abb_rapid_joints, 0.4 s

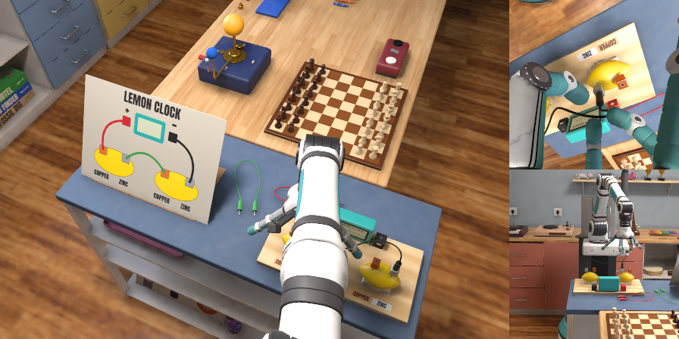R joints -15 16 96 0 68 4, 566 140 195, -1 0 -100, 98 19 -1, 28, tips 0 -22 133, 112 -36 130, 13 17 133, -13 18 133, -113 -36 129. Torso joints 549. Base. Camera 103 46 1008, 55 26 -79, 42 -91 0
MoveAbsJ [-15.3,15.9,96.2,0.2,68.2,4.3], vmax, fine, tool0;
g_MoveTo 27.8;
Set_thumb [0.0,-21.9,132.7];
Set_index [111.6,-36.3,130.4];
Set_middle [12.9,17.4,132.8];
Set_ring [-13.3,17.8,132.7];
Set_little [-112.8,-36.4,129.1];
Set_torso [549.1];
Set_base [0.0,0.0,0.0];

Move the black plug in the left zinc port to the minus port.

MoveAbsJ [-15.5,15.5,96.6,0.1,68.1,4.5], vmax, fine, tool0;
Set_thumb [0.0,-21.3,132.0];
Set_index [112.8,-36.4,128.8];
Set_middle [13.1,17.6,132.9];
Set_ring [-13.5,17.8,132.7];
Set_little [-112.9,-36.4,129.1];
Set_base [42.6,-9.4,0.0];
